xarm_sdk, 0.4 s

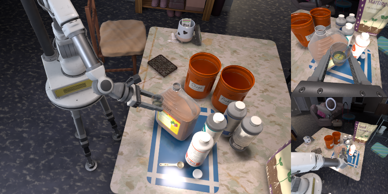R 262 -467 279, 79 -28 -54, -33 -94 1, 46. Camera -23 -911 1021, 27 53 -80, 90 -43 2
arm.set_servo_cartesian([261.6, -466.9, 279.2, 179.3, -57.5, -18.7])
arm.set_gripper_position(488)

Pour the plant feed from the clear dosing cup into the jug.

arm.set_servo_cartesian([293.2, -443.1, 303.7, 173.4, -48.2, -10.6])
arm.set_gripper_position(470)
